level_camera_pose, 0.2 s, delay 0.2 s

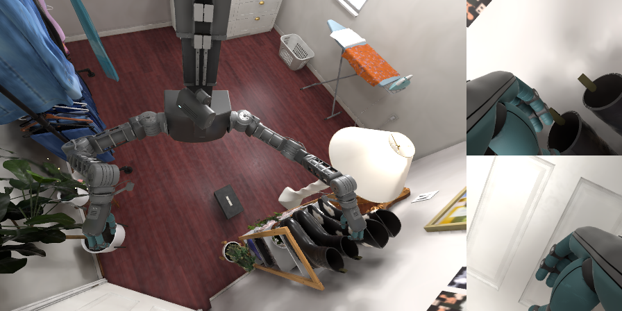R -298 794 28, 11 88 -46, -19 -44 -88, 31, tips 15 24 124, 23 70 125, 6 70 125, -10 40 67. L 643 801 60, 32 88 -34, -27 43 86, 31, tips 15 -24 124, 24 -70 125, 6 -70 125, -10 -40 66. Base. Camera 2167, 16 89 42, 98 -17 0
R426698257511588454481456412031t500500500i500500500m500500500r500500500 L661700265532588466473543586031t500500500i500500500m500500500r500500500 B500500500

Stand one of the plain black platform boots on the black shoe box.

R426698257511588454481456412032 L663711260532588466473543586031
